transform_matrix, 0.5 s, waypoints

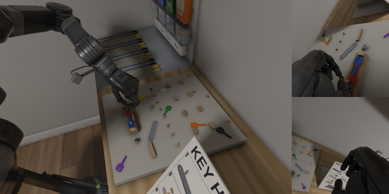R 298 46 563, 0 0 -100, 100 0 0, 11, tips 18 29 106, 17 65 108, 6 44 74, -10 40 66, -21 39 60. L 362 217 80, 0 0 -100, -89 45 0, 2, tips 18 -34 106, 18 -57 108, 7 -45 62, -10 -42 56, -22 -42 51. Base. Camera 472 -204 533, -8 71 -70, 99 -1 -12
right matrix: 0.001 1.000 -0.002 0.298 1.000 -0.001 -0.004 0.046 -0.004 -0.002 -1.000 0.563; gripper: 0.011; thumb: 0.018 0.029 0.106; index: 0.017 0.065 0.108; middle: 0.006 0.044 0.074; ring: -0.010 0.040 0.066; little: -0.021 0.039 0.060
left matrix: -0.448 -0.894 -0.003 0.362 -0.894 0.448 -0.004 0.217 0.005 0.001 -1.000 0.080; gripper: 0.002; thumb: 0.018 -0.034 0.106; index: 0.018 -0.057 0.108; middle: 0.007 -0.045 0.062; ring: -0.010 -0.042 0.056; little: -0.022 -0.042 0.051
base: 0.000 0.000 0.000

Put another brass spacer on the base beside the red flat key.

right matrix: 0.000 1.000 0.000 0.298 1.000 0.000 -0.002 0.047 -0.002 0.000 -1.000 0.563; gripper: 0.012; thumb: 0.018 0.028 0.106; middle: 0.006 0.044 0.075; ring: -0.010 0.041 0.066; little: -0.020 0.039 0.060
left matrix: -0.451 -0.893 -0.004 0.358 -0.893 0.451 -0.003 0.215 0.005 0.002 -1.000 0.077; gripper: 0.000; thumb: 0.018 -0.041 0.104; index: 0.020 -0.051 0.105; middle: 0.007 -0.044 0.063; ring: -0.010 -0.041 0.058; little: -0.022 -0.042 0.050
base: 0.000 -0.001 0.000
